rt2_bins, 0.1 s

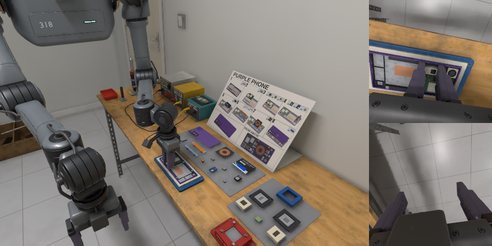R 598 -103 99, 0 0 -100, 0 -100 0, 94. L 384 190 32, 0 0 -100, -100 -2 0, 22. Base. Camera 973 -103 603, -73 45 -52, 53 85 -1

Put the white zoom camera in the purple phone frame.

0 128 128 128 128 128 128 0 128 128 128 128 128 128 154 128 128 128
